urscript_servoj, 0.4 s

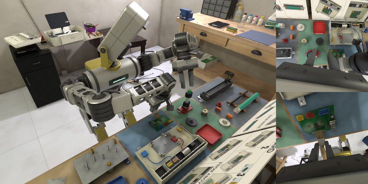R joints 108 1 -91 90 -56 89 90, 301 82 901, -28 1 -96, -2 -100 0, 21. L joints 123 62 -79 123 -75 96 50, 377 211 1038, 45 -12 -88, -26 -97 0, 36. Torso joints 255. Base. Camera 741 -373 1503, -61 49 -62, 61 79 1
servoj([1.8828, 0.0134, -1.5960, 1.5665, -0.9725, 1.5550, 1.5642]) # right
rq_move(207) # right
servoj([2.1480, 1.0822, -1.3807, 2.1422, -1.3175, 1.6722, 0.8643]) # left
rq_move(172) # left
set_torso([0.255])
set_base([0.000, 0.000, 0.0000])

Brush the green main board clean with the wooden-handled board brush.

servoj([1.8643, 0.0204, -1.6106, 1.5591, -0.9864, 1.5498, 1.5451]) # right
rq_move(255) # right
set_base([0.000, 0.000, -0.0001])
